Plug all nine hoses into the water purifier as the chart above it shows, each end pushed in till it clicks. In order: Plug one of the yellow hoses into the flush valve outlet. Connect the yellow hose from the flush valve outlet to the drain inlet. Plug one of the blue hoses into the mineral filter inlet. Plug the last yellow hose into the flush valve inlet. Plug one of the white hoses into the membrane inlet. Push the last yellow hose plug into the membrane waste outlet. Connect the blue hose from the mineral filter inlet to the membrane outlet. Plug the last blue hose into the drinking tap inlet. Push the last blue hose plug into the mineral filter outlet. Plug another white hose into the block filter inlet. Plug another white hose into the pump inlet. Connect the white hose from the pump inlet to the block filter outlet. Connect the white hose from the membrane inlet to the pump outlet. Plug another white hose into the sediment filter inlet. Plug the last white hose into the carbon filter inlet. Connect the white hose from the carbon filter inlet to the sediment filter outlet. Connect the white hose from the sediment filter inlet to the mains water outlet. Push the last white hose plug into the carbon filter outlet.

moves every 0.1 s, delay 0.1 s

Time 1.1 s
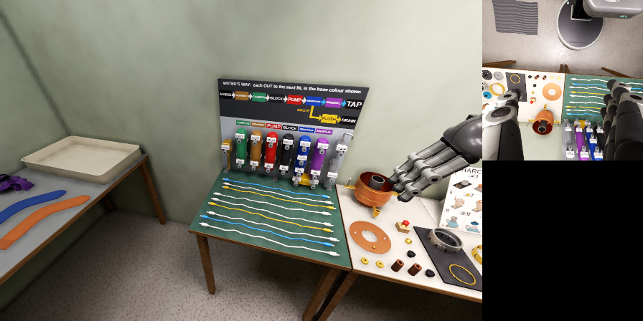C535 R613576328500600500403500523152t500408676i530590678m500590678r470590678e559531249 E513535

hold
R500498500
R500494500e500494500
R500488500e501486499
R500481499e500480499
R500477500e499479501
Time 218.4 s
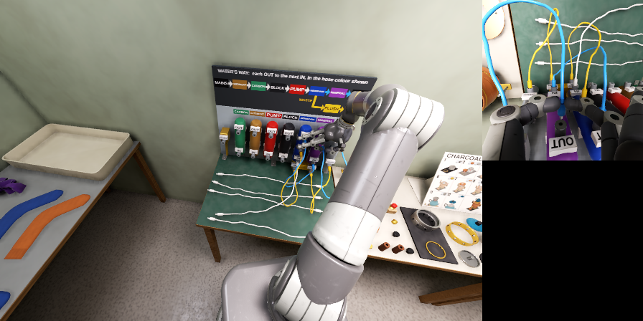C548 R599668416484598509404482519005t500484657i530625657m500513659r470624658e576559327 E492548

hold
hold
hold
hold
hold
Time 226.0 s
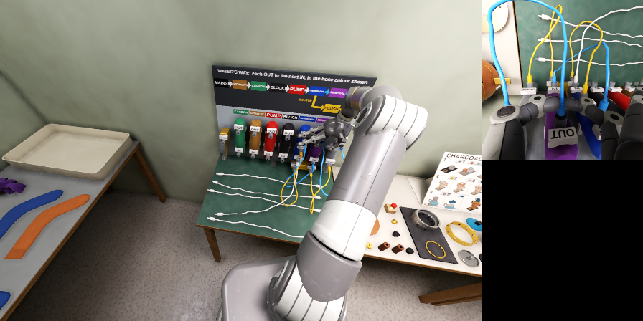C548 R600668421483598505403483516005t500484657i530625657m500513659r470624658e577565332 E492548

hold
hold
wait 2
R500500503t500510494i500501499m500483490r500501499
R500500500501500500500t500501500i500501500m500499500r500501500
R500501499505501499500t500498500i500501500m500501500
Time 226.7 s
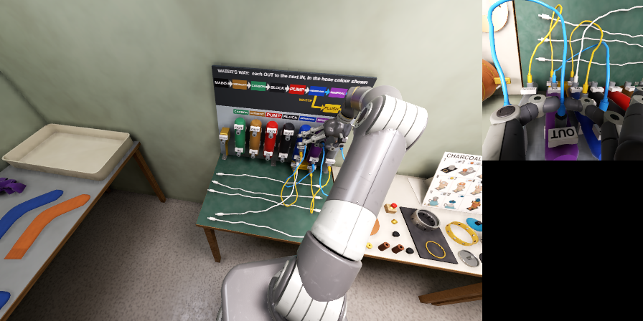C548 R600668421483598506403483516006t500484657i530625657m500513660r470624658e577565332 E492548

R499503498509502499500t500497500m500502500
R499503497512503498500t500496499m500502499
R498503497513503498500t500494500i500499501m500506499
R499503497513503498500t500494500m500507500
R499503497512503498500t500497501m500505501
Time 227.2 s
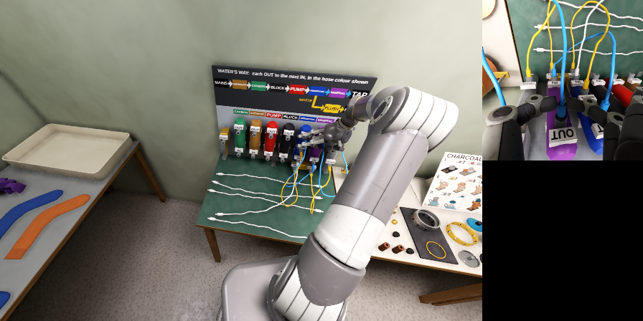C548 R600669420487596525403482517017t500478657i530625657m500518659r470624658e577556323 E492548

R499502498507502499500m500501501
hold
Rt500501500
hold
Rt500505500m500496500
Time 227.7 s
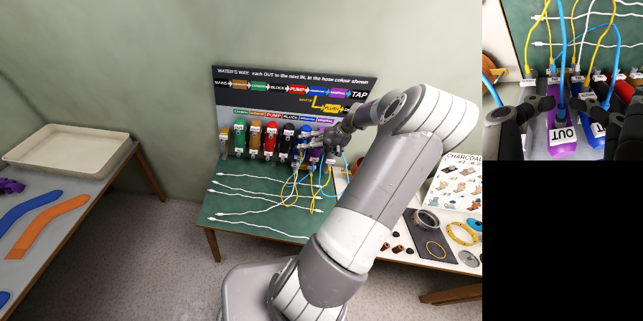C548 R600670420489594534403482518021t500476658i530625657m500521660r470624658e578553318 E492548

Rm500495500
Rm500495500
Rt500503500m500495500
Rt500503500m500496500
Rt500504500
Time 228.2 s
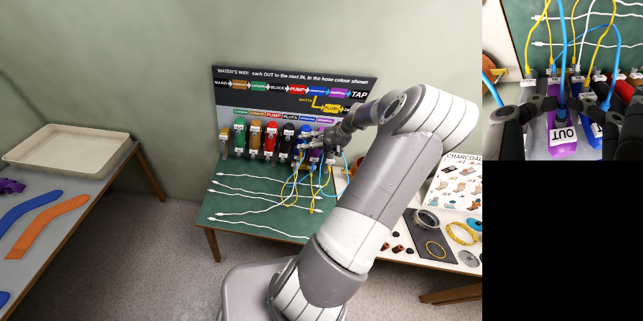C548 R600670420489594533403482518010t500481658i530625657m500515660r470624658e578553318 E492548

Rt500501500m500499500
Rt500503498i500498502m500493496r500499501
Rt500504496i500493506m500489493r500494505
Rt500504497i500490508m500491495r500490508
Rt500504498i500491507m500492496
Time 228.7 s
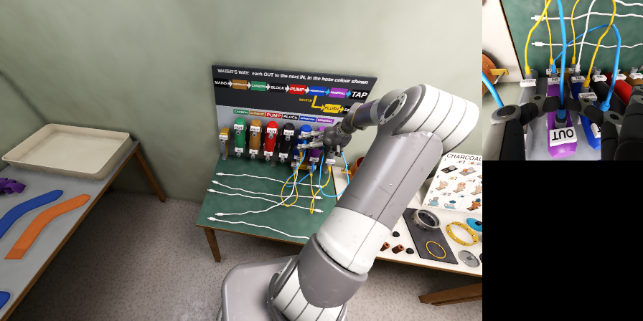C548 R600670420489594533403482518004t500484657i530621661m500511659r470620661e578553318 E492548

R501498502i500492506m500493497r500492506
R501498504t500503499i500492505r500492505
R501498507t500504499i500492505r500492505
R500498510t500504498i500492505m500492496r500492505
R500498513t500505498i500492505r500492505
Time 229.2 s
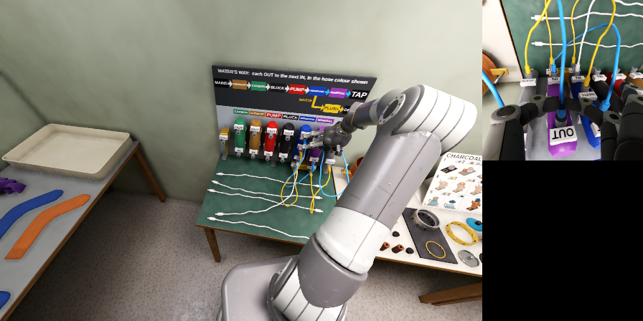C548 R600670421489594533403482518004t500484657i530607670m500511659r470607670e578553319 E492548

R501498515i500492504m500491496r500493504
R501498517m500490496
R500499517t500506497i500496502m500489494
R500498516i500496502m500489495
R500498515t500507497r500496502
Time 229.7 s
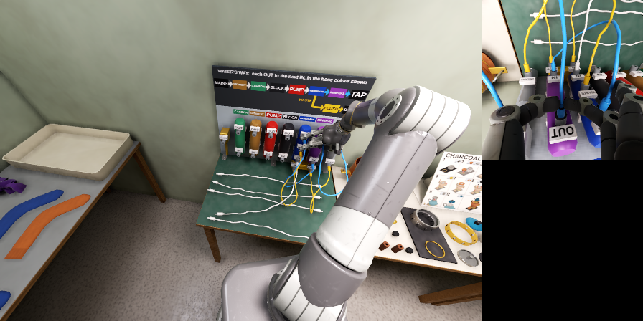C548 R600669423489594533403482518004t500484657i530598675m500511659r470602673e578555322 E492548

R501498508t500508497m500488494
R501499501m500487494
R501499498
R500499496m500489494
R500500496t500507497m500490495
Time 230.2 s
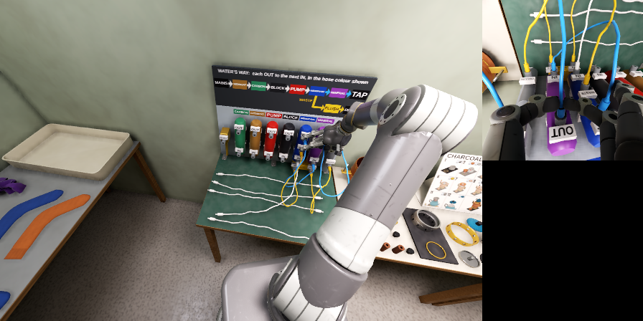C548 R600669421489593534403482518003t500484657i530596676m500510659r470601674e578553318 E492548

Rt500505498m500492496
Rt500504498i500498500m500494497
Rt500503499i500500499m500495498r500497501
Ri500504498m500496498r500499500
Rt500502499i500509496m500497499r500502498
Ri500511494r500506496
